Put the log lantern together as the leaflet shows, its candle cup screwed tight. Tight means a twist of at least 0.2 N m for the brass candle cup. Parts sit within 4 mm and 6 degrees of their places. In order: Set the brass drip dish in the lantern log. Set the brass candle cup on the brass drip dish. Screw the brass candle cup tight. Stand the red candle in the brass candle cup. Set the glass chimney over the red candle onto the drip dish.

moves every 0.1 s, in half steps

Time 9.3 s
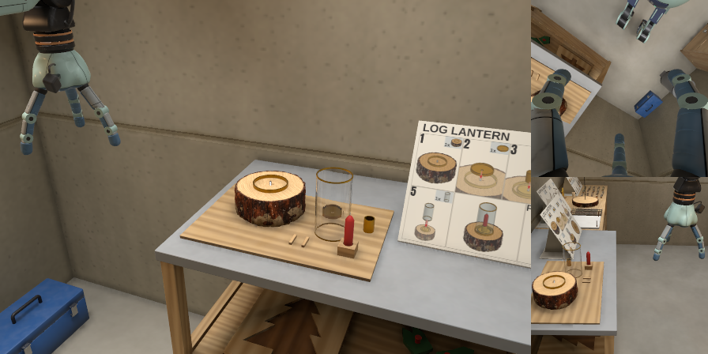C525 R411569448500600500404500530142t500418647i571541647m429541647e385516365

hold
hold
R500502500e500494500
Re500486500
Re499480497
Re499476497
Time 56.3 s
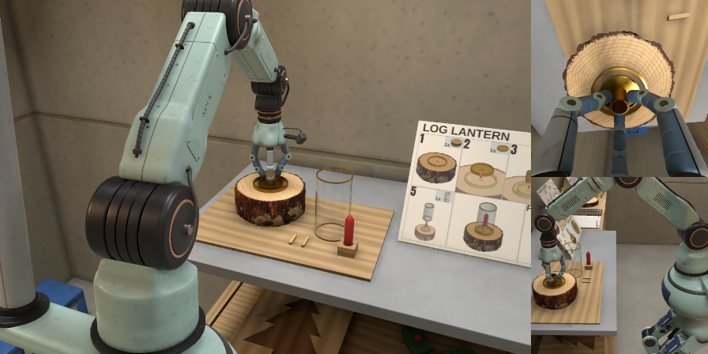C525 R499630531500600499413499451025t500480646i517510647m483510647e478522460

Rt500499500i500500499m504498500
R500500500500508500500t500502499i494497498m504498498
R500500500500546500500t500508497i487493495m509494495
R500500500500588500500t500510495i485492493m512493493
R500500500500604500500t500510495m512492493
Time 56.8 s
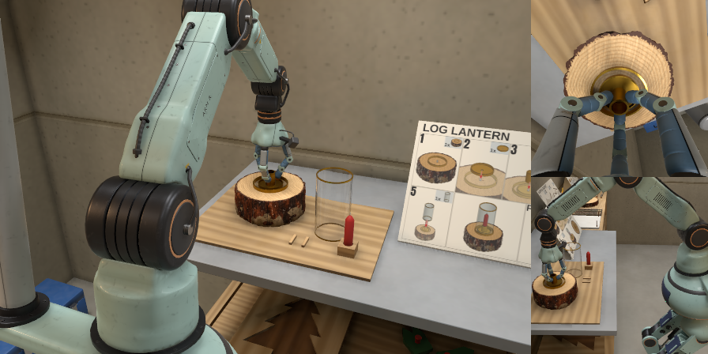C525 R499630531500600500400499494021t500481646i516509647m485509646e478522460

R500500500500606500500t500511495i484492492m514491492
R500500500500608500500t500512494i483491490m515491491
R500500500500608500500t500513494i482490490m516490491
R500500500500608500500i482491490
R500498500500608500500
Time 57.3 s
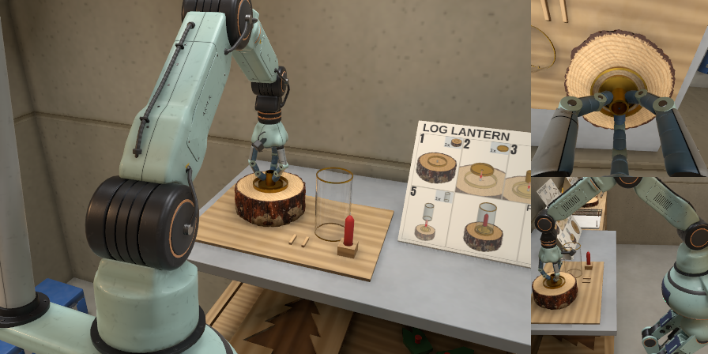C525 R499630531499600500442500582021t500481646i516509646m485509646e478522459

R500498500500608500500
R500500500500608500500
R500500500500606500500
R498498499500608500500
R498498499500610500500
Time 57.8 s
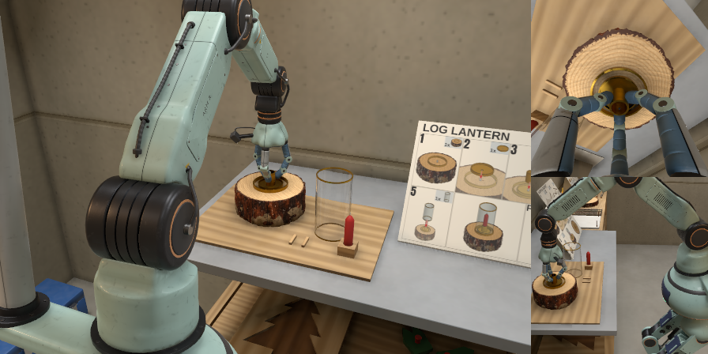C525 R499630531500600500540500592021t500481646i516509646m484509646e478522459

R500500500500608500500
R500498500500606500500
R498498499500606500500
R498500499500608500500
R498498499500608500500
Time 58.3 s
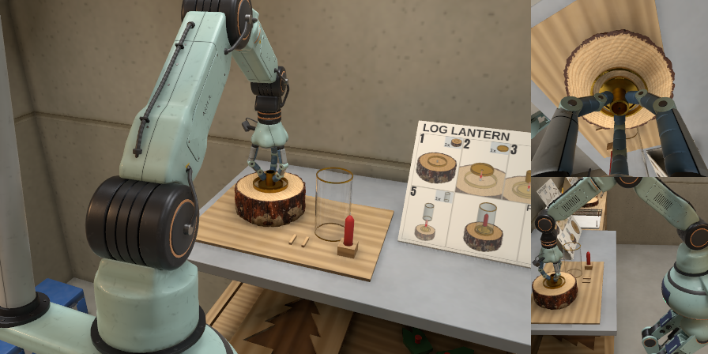C525 R500630531500600500599500513021t500481646i516509646m485509646e477522459

R500498500500608500500
R500498500500608500500
R499498502500606500500
R499498502501608498500
R500498500501608498500i483490491m516489490
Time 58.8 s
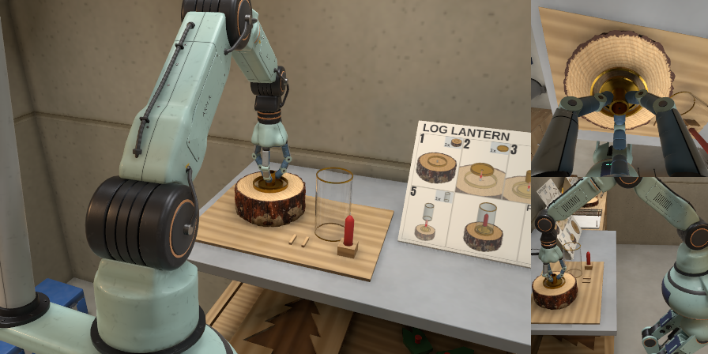C525 R499630531501600500563499423021t500481646i516509646m484509646e477522460

R500498500500608500500
R499498502500608500500
R499498502500600500500
R500498500500562500500
R500498500501522498500
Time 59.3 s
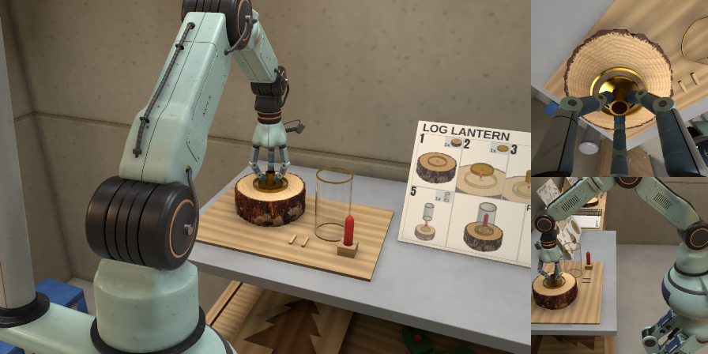C525 R499630531500600499490499401021t500481646i516509646m485509646e477522460

Rt500510496i485492492m513490492
R499498502500500500500t500508497i487494494m511492494
hold
Rt500509496i486493493m512492493
Rt500508497i489494495m510493495
Rt500503499i496498498m503497498
R500500500500498500500t500499500i501500500m499500500
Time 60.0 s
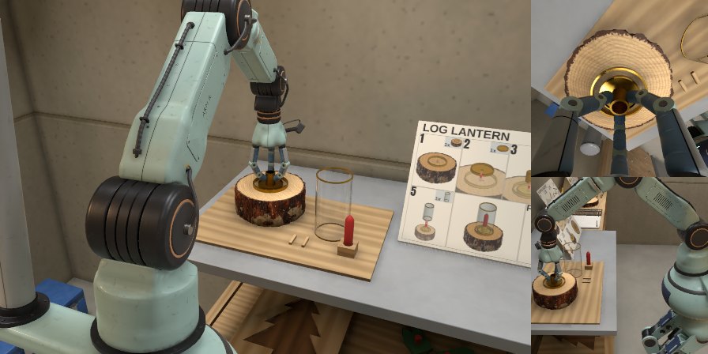C525 R499630531501600499490499401023t500481646i517510647m484510646e477522460

R500500500t500497500i503501500m497501500
R500500500500490500500t500496500i503502500m497502500
R500500500500452500500
R500500500500412500500t500499500i503502500m498501500
R500500500500396500500i502501500
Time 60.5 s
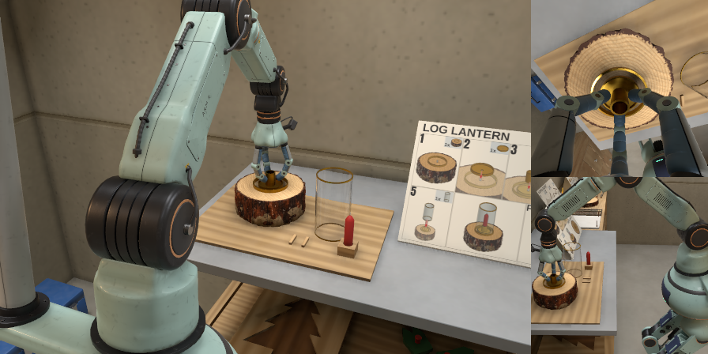C525 R499630531501600500535500406031t500477646i521512647m480512646e477522460

R500500500499394502500t500499500
R500500500499390502500m499501500
R500500500500390500500
R500500500500392500500
R500500500500392500500
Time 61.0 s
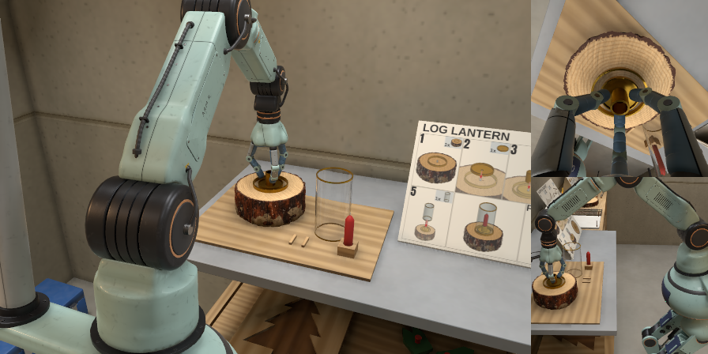C525 R499630531501600500596499471033t500476646i521512647m479512647e477522459

R500500500500390500500
R500500500499392502500
R500500500499392502500
R500500500500392500500
R500500500500390500500
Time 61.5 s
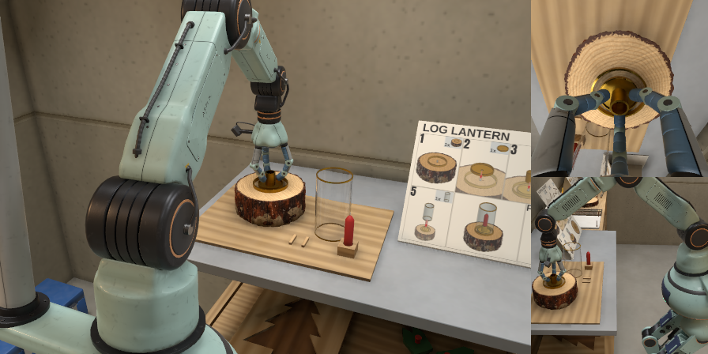C525 R499630531500600500566500575033t500476646i521512647m479512647e477522459

R500500500500390500500
R502500501500392500500
R500500500500392500500
R500500500500392500500
R500500500500392500500
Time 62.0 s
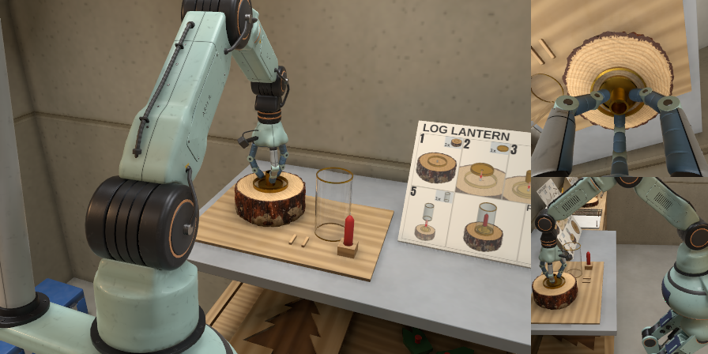C525 R499630531500600500470499595033t500476646i521512647m479512647e478522459

R500500500498392499500
R500500500498390499500
R500500500500390500500
R500500500500392500500
R500500500500392500500
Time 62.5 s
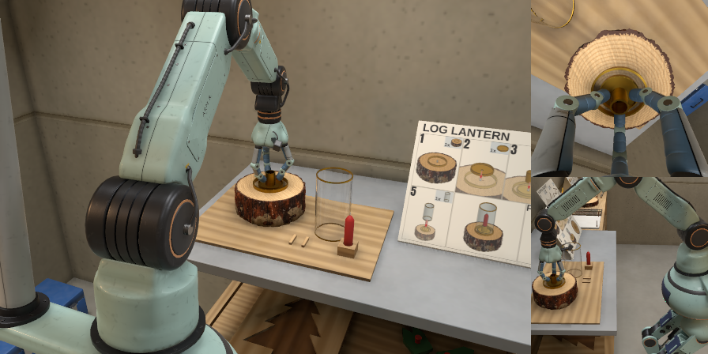C525 R499630531500600500403500523033t500476646i521512647m479512647e477522460

R500500500500390500500
R500500500500390500500
R500500500500400500500
R500500500500438500500
R500500500500478500500
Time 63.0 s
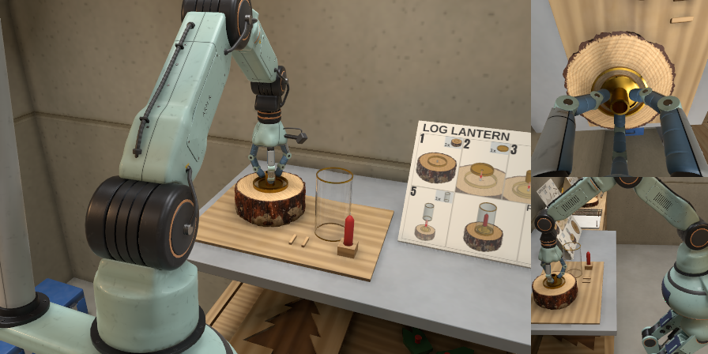C525 R499630531500600500416500446033t500476646i521512647m479512647e477522460

hold
hold
Rt500504500i495497499m504497500
R500502500500502500500
Rt500504500i495497500m504497500
R500500500500502500500t500504500i499500500m504498500
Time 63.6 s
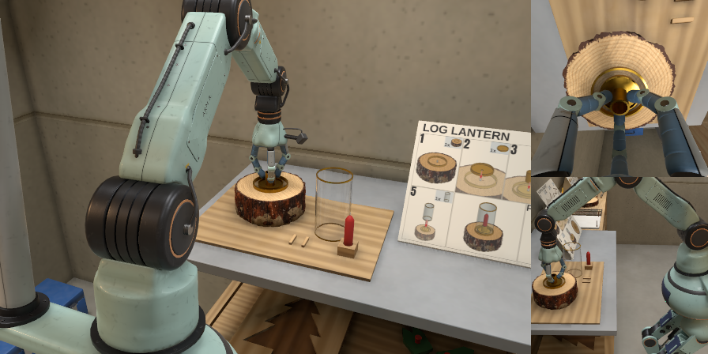C525 R499630531500600500416500446025t500480647i518510647m483510647e478522460

R500500500t500499500i499500500m501500500
R500500500500510500500t500506498i491495496m508495496
R500500500500546500500t500511495i485491492m514492492
R500500500500582500500t500512495i485491492m515491492
R500500500500598500500t500511495i484492492m514491492
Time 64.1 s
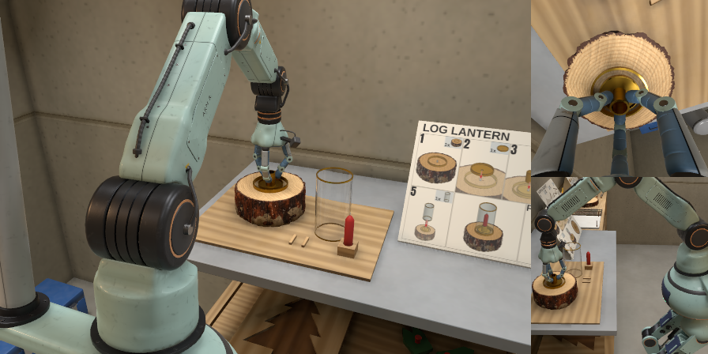C525 R499630531500600500401500487021t500481646i517508646m485509646e478522460

R500500500500602500500t500513494i482491490m516490491
R500500500500600500500t500514493i480490489m517489489
R500500500500602500500t500515493i479490488m518488489
R500498500500602500500
R500498500500602500500
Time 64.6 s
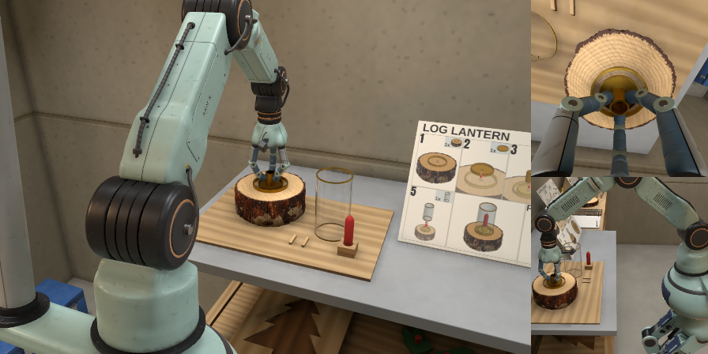C525 R499630531500600500433500574021t500481646i516508646m485509646e478522460

R500500500500604500500
R498498499500602500500
R498498499500604500500
R500500500500602500500
R500498500500602500500
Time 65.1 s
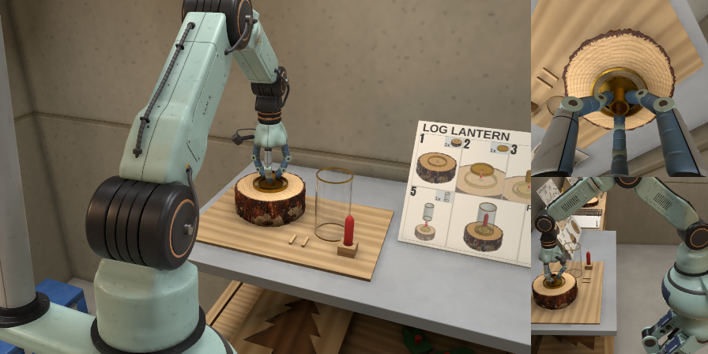C525 R499630531500600500524500597021t500481646i516509646m485509646e478522460

R498498499500602500500
R498498499500602500500
R500498500501602498500
R500498500501602498500
R500498500502602501500
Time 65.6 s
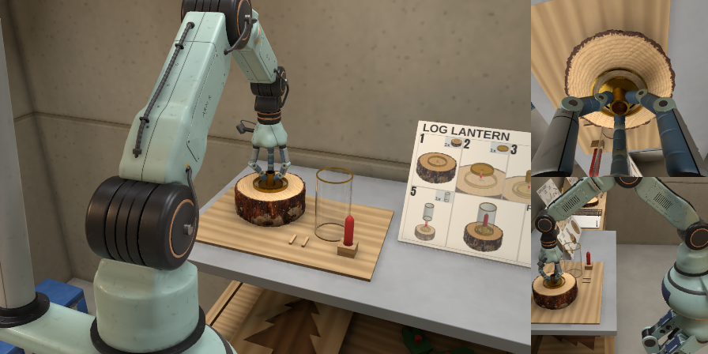C525 R499630531500600500590500544021t500482646i516509646m484509646e477522460

R500498500502602501500
R499498502500604500500
R499498502500602500500
R500498500500600500500
R500498500501592498500
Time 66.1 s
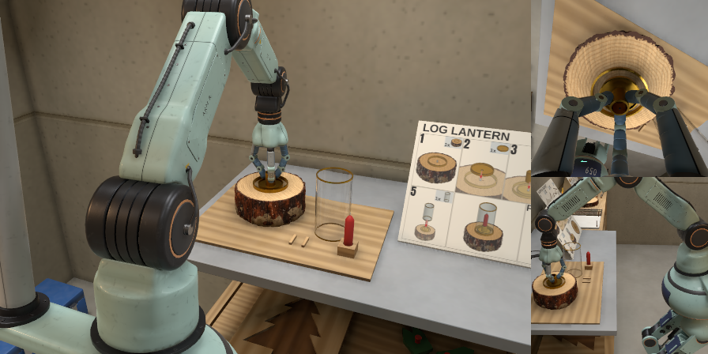C525 R499630531500600500583500444021t500482646i517508646m485510646e478522459

R499498502501580498500t500512494i482493491m515488491
R499498502500546500500t500511495i483495492m512488492
R500498500500516500500t500512494i480495490m513485491
Rt500514493i478494488m515483489
Ri477494487m515483488
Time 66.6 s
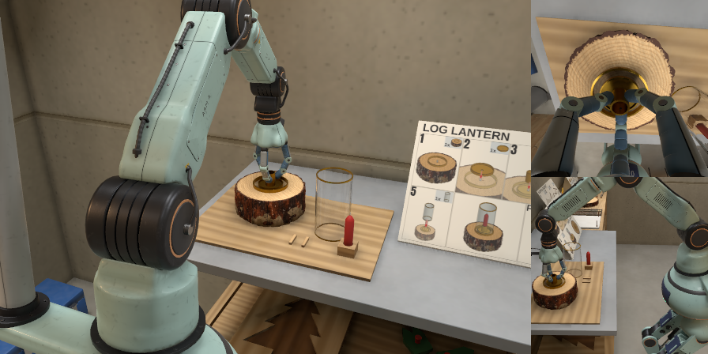C525 R499630531501600500564500423021t500482646i517507646m486511646e477522459

hold
Ri477495488m515482489
hold
R500496500
hold
Ri476496488m515482488
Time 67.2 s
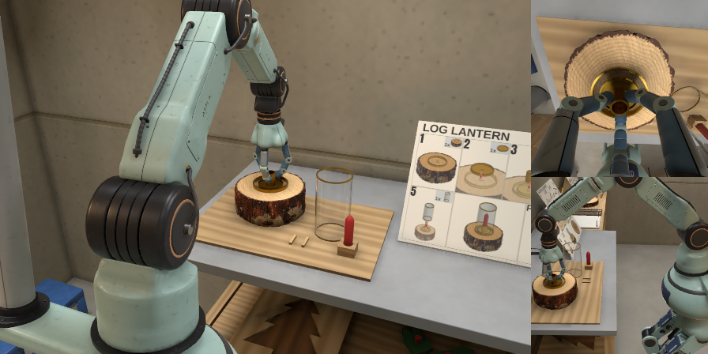C525 R499630531501600500564500423021t500482646i517507646m486511646e477522459

hold
hold
R500496500500544500500
R500496500500580500500i476496488m515481488
R500496500500558500500
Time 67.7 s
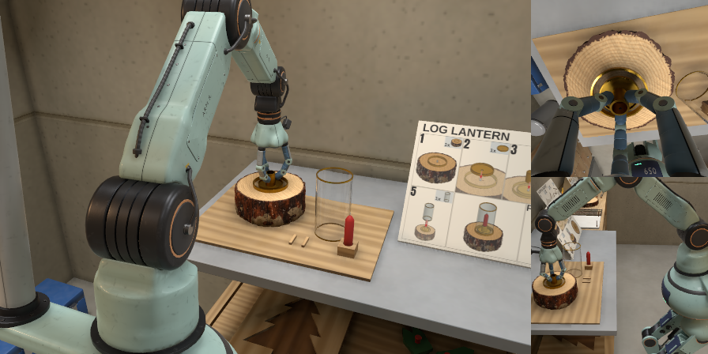C525 R499630531500600500539500408021t500482646i517507646m486511646e477522459

R500498500500520500500
Ri475498488m514479488
hold
Rt500511494i482495491m513487491
R500496500500504500500t500504499i493500498m504494498
Rt500499500i501501500m499500500
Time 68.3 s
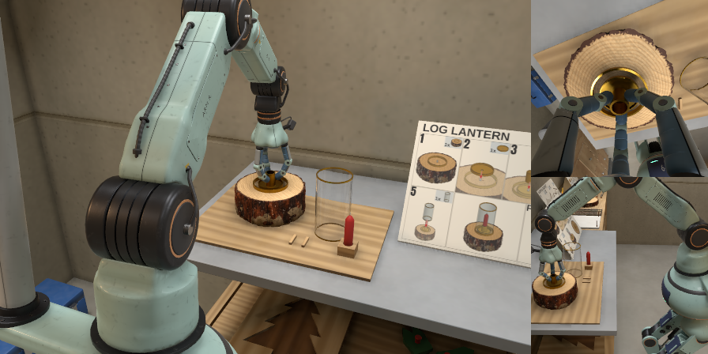C525 R499630531500600500530500405023t500481646i518507646m485512647e477522460

R500498500t500497500i502502500m497501500
R500498500500500500500t500495500i504503500m496501500
R500488500t500492500i506506500m492502500
R501474498t500495500i504505500
R504454493m495501500
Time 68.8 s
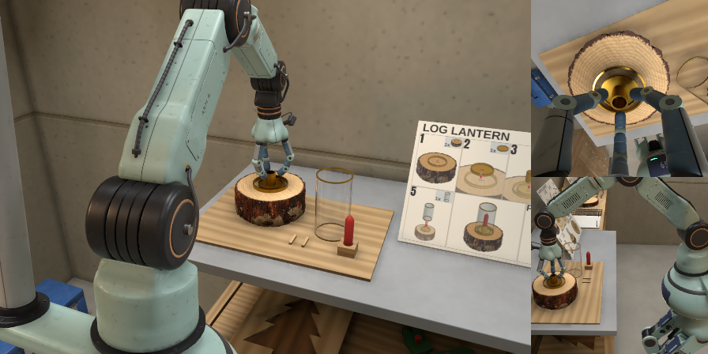C525 R500626531500600500530500405038t500473646i523513646m477514647e477521458

R511440486500502500500m498500500
R528436465500510500500
R546440444500522500500
R556448431500536500500
R559458426497546501500
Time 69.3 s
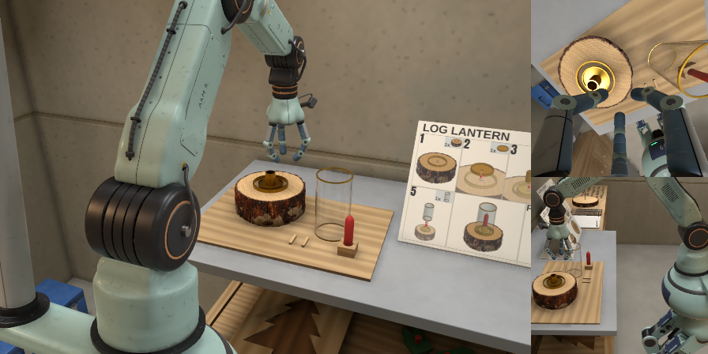C525 R510610518500600501510501400039t500473646i524513646m476514647e478510447

R560464424497556501500
R563470423500562500500
R565474420498560499500
R565478420498552499500
R565488423498540499500
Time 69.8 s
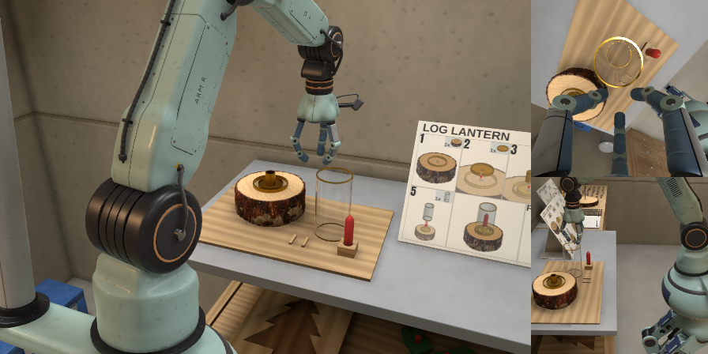C525 R528602496500600501458501409039t500473646i524513646m476514647e481502433

R565500423498528499500
R562524425497516501500
R555544433
R538560453
R523566474
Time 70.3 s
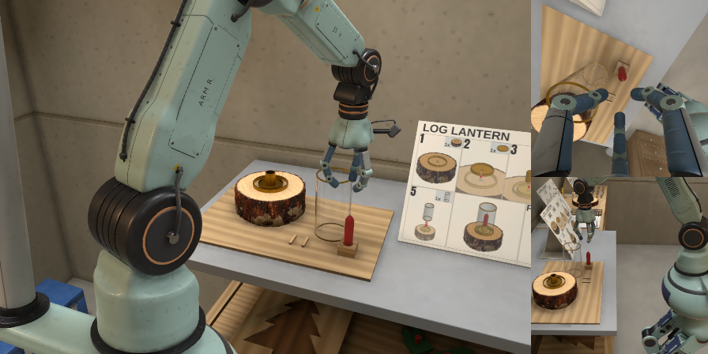C525 R542613479499600500449499414039t500473646i524513646m476514647e488502429

R512558488
R504546493
R501532498501500498500
R500520500
hold
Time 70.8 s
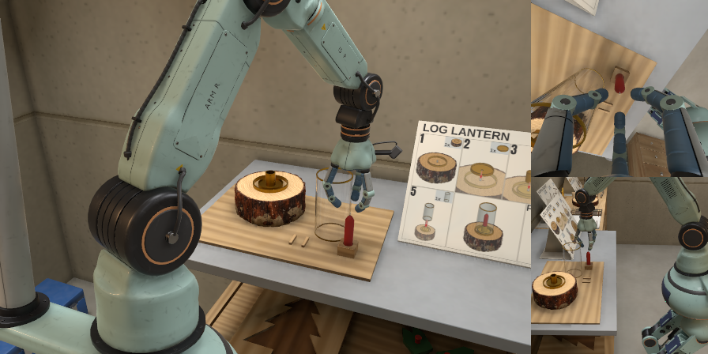C525 R543623478500600500449500414039t500473646i524513646m476514647e492506432

R500502500
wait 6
R500502500
hold
hold
hold
R500508500t500501500i498499499m502498499
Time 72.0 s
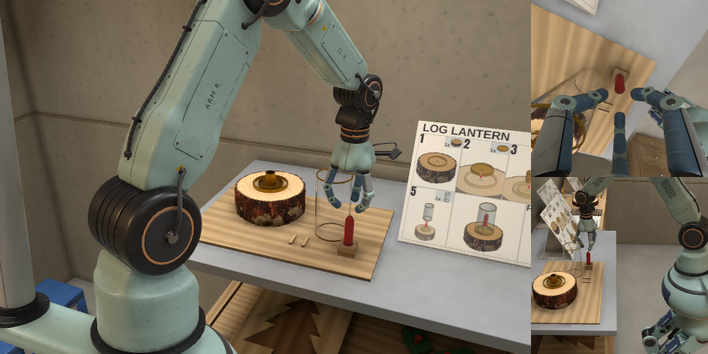C525 R543623478500600500449500414039t500473646i524513646m476514647e492506433

R501520498t500506498i491495497m509494497
R501532498t500502500i497499499m503498499
R500540500t500507498i491495497m509495497
R501540503t500500501i500500501m501500500
R500534500t500506498i493496497m508496497
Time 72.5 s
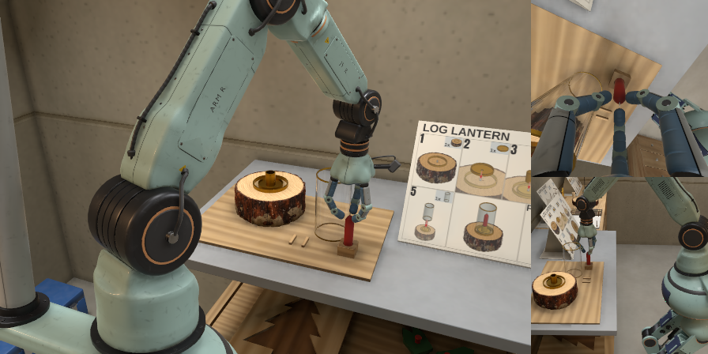C525 R543631478500600499449500414023t500479645i516509644m484509644e495510436

R500524500t500497502i505503503m495503503
R500516500
R500508500
hold
hold
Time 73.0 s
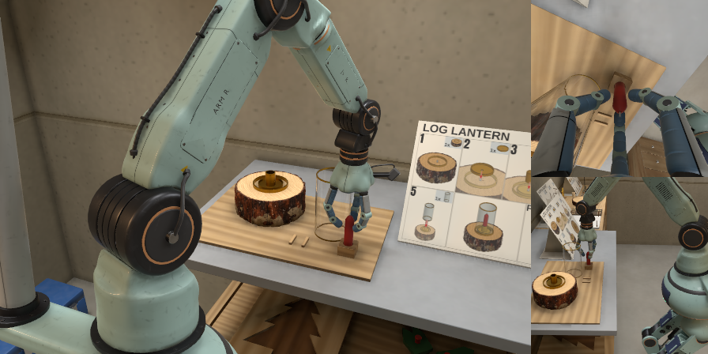C525 R543635478500600500449500414032t500476647i521512647m480512647e497511437

hold
hold
hold
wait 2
Rt500506500i495497500m505497500
hold
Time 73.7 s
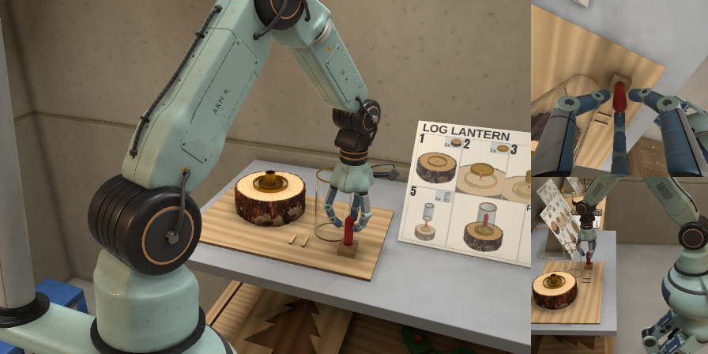C525 R543635478500600500449500414030t500477647i520511647m480512647e497511437

Rt500506500i495497500m505497500
Rt500506500i494497500m505497500
Rt500506500i495497500m505497500
Rt500502499i498499499m502499499
Rt500505497i493496496m507496496
R500500500t500509495i488493493m512493493
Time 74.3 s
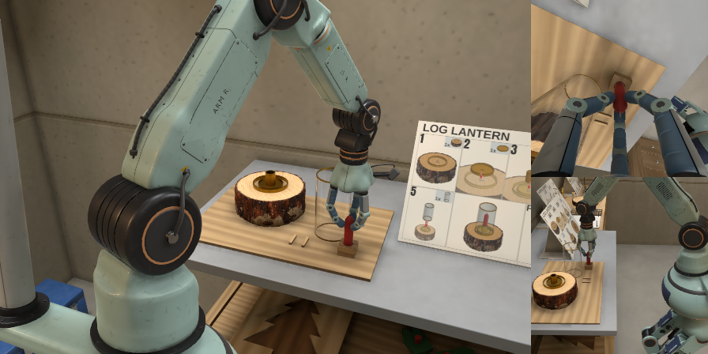C525 R543635478500600500449500414017t500484647i515508647m486509647e497511437

R500488500t500512494i485491491m515491491
R500474500
R498454499t500511495
R491440499i486492492
R471428501
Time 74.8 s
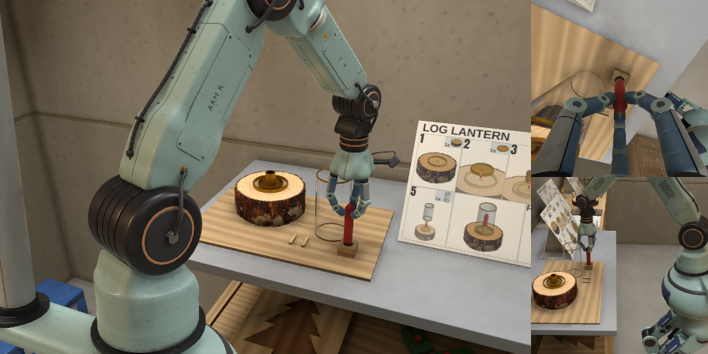C525 R543626478500600500449500414015t500485646i514508647m486508647e493507433

R449426504500498500500
R429432509500494500500
R419444514499490502500
R414456523499482502500
R414464530499476502500
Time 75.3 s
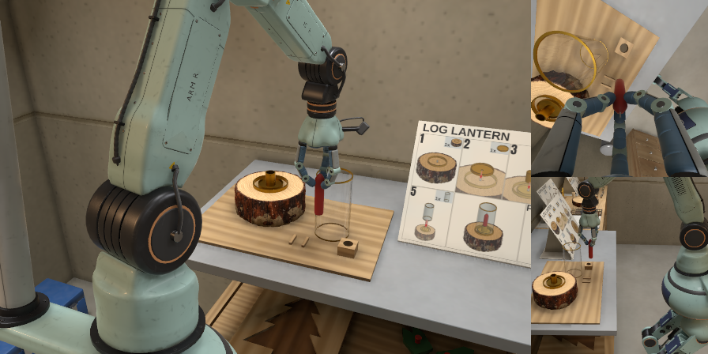C525 R526610480501600500454500411015t500485646i514508647m486508647e478497425

R417468541499470502500
R421472553499466502500
R432476566501466503500
R442480577501466503500
R454486587501470503500
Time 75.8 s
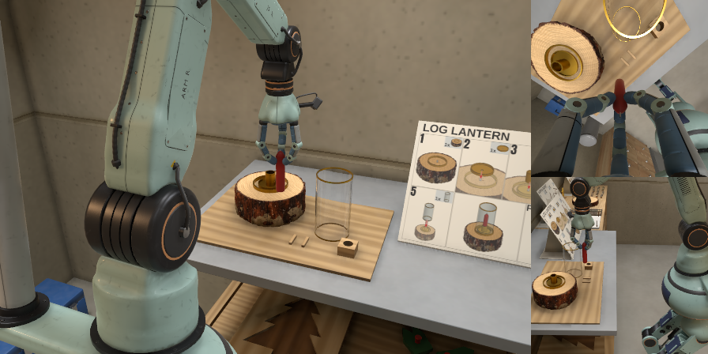C525 R503601496501600499486500401015t500485646i514508647m486508647e471496427

R466488594502474501500
R483492597502480501500
R493496596500486500500
R500502589500492500500
R506508576
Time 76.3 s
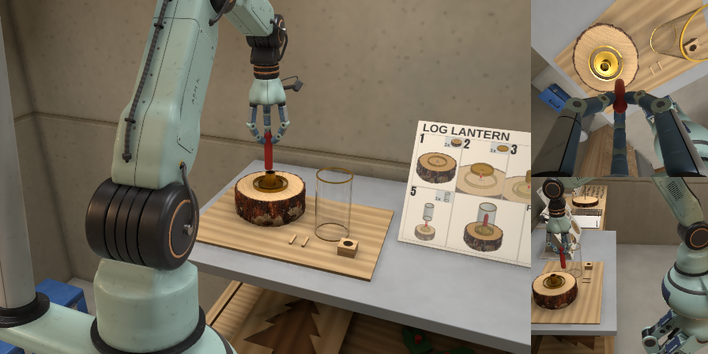C525 R498599520501600499502499400015t500485646i514508647m486508647e473507445

R506516555
R504520535
R504520516
R501516505
hold
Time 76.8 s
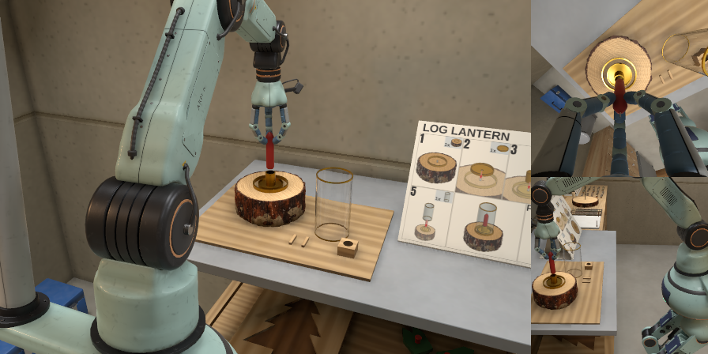C525 R499604531500600499503499400015t500485646i514508647m486508647e475514452

R500502500
hold
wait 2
R500506500
R500514500
R500518500
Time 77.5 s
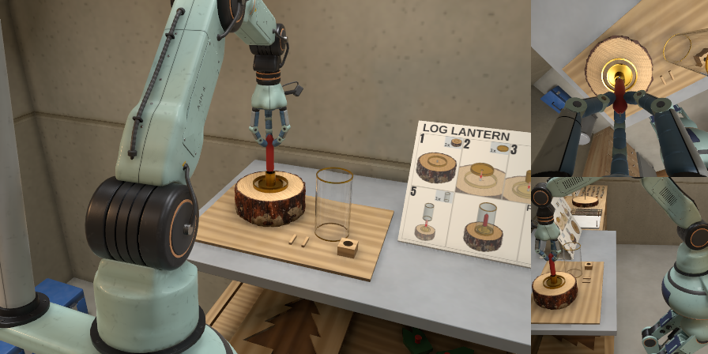C525 R499606531500600500503500400015t500485646i514508647m486508647e475514453

R500516500
R500514500
R500516500
R500518500
R500518500
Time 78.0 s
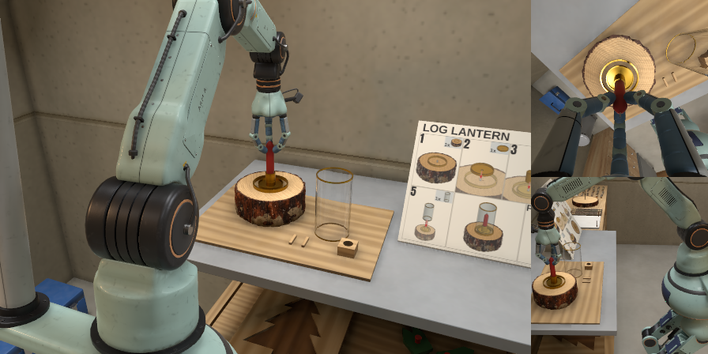C525 R499611531500600500503500400015t500485646i514508647m486508647e476515454

R500516500
R500514500
R500508500
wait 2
Rt500506498i493496497m507496497
Rt500501500i499500500m501500500
Rt500498500i502501500m498501500
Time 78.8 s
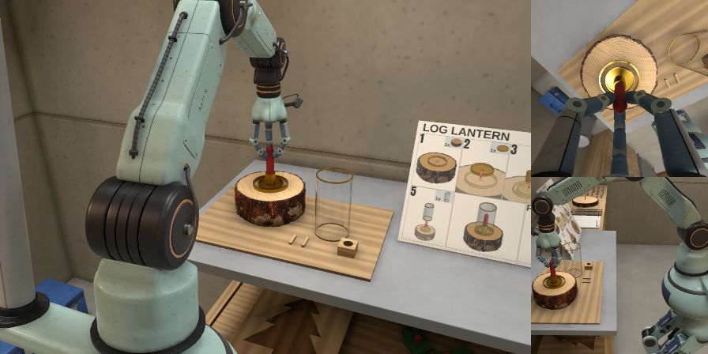C525 R499614531500600500503500400017t500485647i514508647m486509647e476516455

R500500500t500496500i503502500m497502500
R500490500t500489499i509505499m491505499
R500474500t500478499i519511499m481511499
R500454500t500473500i526515500m473515500
R504438498t500468500i529517500m471516500
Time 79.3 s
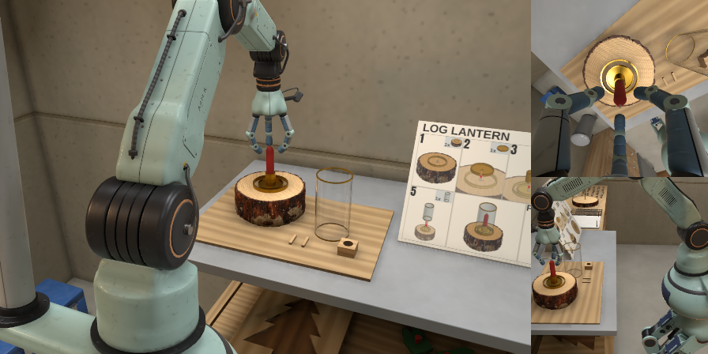C525 R499610531500600500503500400049t500467646i528516646m473516646e475514453

R519430484
R537432469
R557452453
R571480440
R578500437
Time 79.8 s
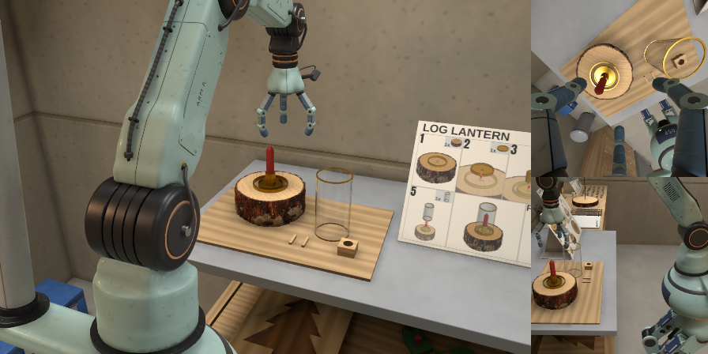C525 R511594521500600500503500400104t500440646i552530646m448530646e478508444

R579510435500500500500
R576518436
R572522439
R564528448
R551532458
